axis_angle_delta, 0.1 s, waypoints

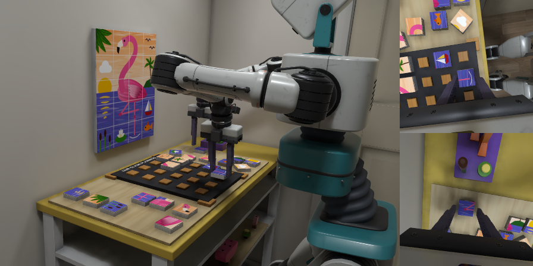R 571 -329 46, 0 0 -100, -100 -2 0, 64. L 351 -45 52, 0 -14 -99, -100 1 0, 48. Base. Camera -92 993 455, 44 -86 -24, -88 -47 6

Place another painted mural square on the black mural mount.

right position: 0.0 0.0 -0.3; rotation: -0.36 -0.15 0.92 0.9
left position: 0.1 0.1 -0.2; rotation: -0.39 0.51 0.77 0.5; gripper: 4.4
base: -0.1 0.0 0.0
